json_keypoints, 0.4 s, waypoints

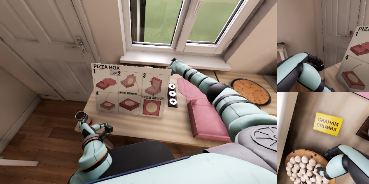R 629 -262 914, 62 75 -23, -15 -18 -97, 15, tips 13 34 103, 17 61 105, 3 61 105. L 294 135 1010, 66 -24 -71, -47 -87 -14, 81, tips 13 10 103, 18 -89 104, 3 -89 105. Base. Head -12 52. Camera 82 -16 1479, 58 -13 -81, -21 -98 1
{"right": {"points": [554.4, -351.8, 941.9, 631.7, -259.1, 931.0, 626.6, -265.2, 897.2], "thumb": [12.7, 33.8, 103.4], "index": [17.2, 61.3, 105.1], "middle": [2.8, 60.9, 104.9]}, "left": {"points": [214.5, 164.4, 1095.3, 270.4, 91.1, 1003.5, 317.5, 179.0, 1017.2], "thumb": [12.7, 10.3, 103.3], "index": [17.8, -89.0, 104.3], "middle": [3.4, -89.5, 105.3]}, "base": [0.0, 0.0, 0.000], "head": [-0.209, 0.908]}

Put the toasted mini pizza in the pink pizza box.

{"right": {"points": [537.8, -371.3, 971.1, 606.9, -273.2, 961.1, 605.0, -275.9, 941.3], "thumb": [16.8, 59.2, 89.6], "index": [16.8, 40.1, 98.4], "middle": [3.3, 49.7, 101.4]}, "left": {"points": [213.7, 164.2, 1095.4, 269.8, 91.0, 1003.6, 316.8, 178.8, 1017.5]}}
